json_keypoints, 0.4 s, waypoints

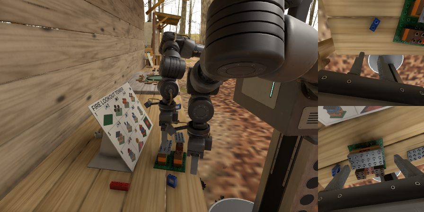R 478 -20 867, 0 0 -100, -23 -97 0, 110. L 403 157 855, 0 0 -100, -33 -94 0, 34. Base. Camera 557 622 1237, -7 -94 -34, -100 7 1
{"right": {"points": [478.4, -20.5, 987.3, 493.1, 42.9, 867.4, 462.9, -83.4, 867.2]}, "left": {"points": [403.4, 157.8, 974.5, 394.5, 132.2, 854.6, 412.4, 182.6, 854.5]}, "base": [0.0, 0.0, 0.000]}

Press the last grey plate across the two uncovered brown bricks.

{"right": {"points": [394.5, -162.5, 981.6, 402.9, -98.5, 861.4, 386.0, -227.2, 861.8]}, "left": {"points": [460.3, 142.9, 972.8, 445.4, 120.1, 852.9, 474.1, 165.3, 852.7]}}
